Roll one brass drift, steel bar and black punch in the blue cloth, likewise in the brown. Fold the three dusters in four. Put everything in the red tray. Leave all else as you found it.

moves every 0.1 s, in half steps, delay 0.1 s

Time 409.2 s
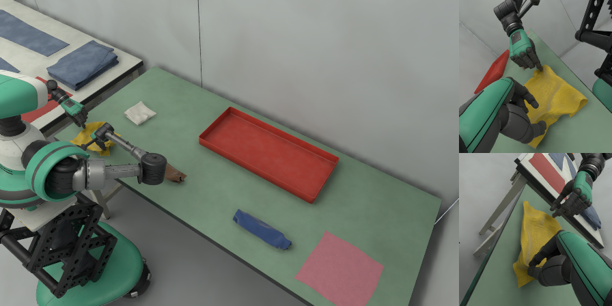C548 R356804527507599510427498569000t514540625i517553626m506545563r490543556l478542551e435744452 L322799561522597488419525553014t515473624i515432625m507456574r490460566l479461560e230732538

L515466507511492510500
L525472506511492512500
L539476505509492511500
L549478504509490511500
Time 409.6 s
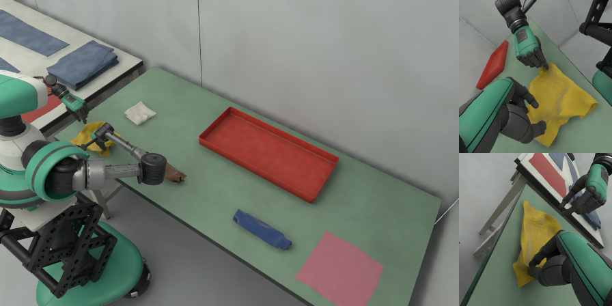C548 R356804527507599510427498569000t514540625i517553626m506545563r490543556l478542551e435744452 L326792563515599496415514551014t515473624i515432625m507456574r490460566l479461560e229730538

L556482502509490511500e534528524
L559486501509490511500
L556490498509492511500
L552494496508494509500
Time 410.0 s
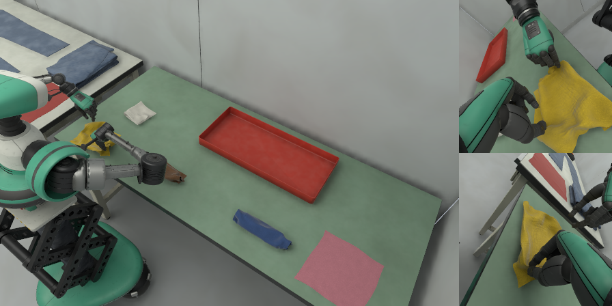C548 R356804527507599510427498569000t514540625i517553626m506545563r490543556l478542551e435744452 L337789563507600503411505545014t515473624i515432625m507456574r490460566l479461560e236735543

L550500496504496506500
L548506495
L549510493
L547516493
